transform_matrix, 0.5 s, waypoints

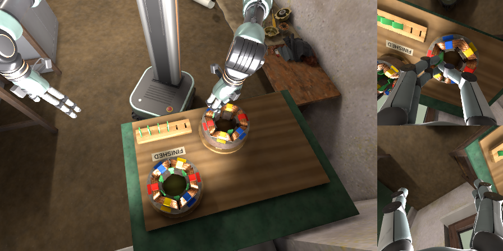R 625 -18 220, 0 0 -100, 0 100 0, 126, tips 0 -75 146, 12 74 147, -12 74 147. L 437 474 190, 1 -13 -99, -76 64 -9, 0, tips 0 4 145, 12 -8 146, -12 -3 146. Base. Camera 807 503 756, -43 -15 -89, -34 94 0
right matrix: -1.000 0.000 -0.002 0.625 0.000 1.000 -0.003 -0.018 0.002 -0.003 -1.000 0.220; gripper: 0.126; thumb: 0.000 -0.075 0.146; index: 0.012 0.074 0.147; middle: -0.012 0.074 0.147
left matrix: -0.650 -0.760 0.009 0.437 -0.754 0.643 -0.134 0.474 0.096 -0.094 -0.991 0.190; gripper: 0.000; thumb: 0.000 0.004 0.145; index: 0.012 -0.008 0.146; middle: -0.012 -0.003 0.146
base: 0.000 0.000 0.000

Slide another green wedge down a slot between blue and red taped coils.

right matrix: -1.000 0.001 -0.002 0.626 0.001 1.000 -0.003 -0.019 0.002 -0.003 -1.000 0.220
left matrix: -0.656 -0.755 0.011 0.437 -0.750 0.649 -0.126 0.475 0.088 -0.091 -0.992 0.171; thumb: 0.000 -0.005 0.140; index: 0.012 0.000 0.143; middle: -0.012 0.003 0.143
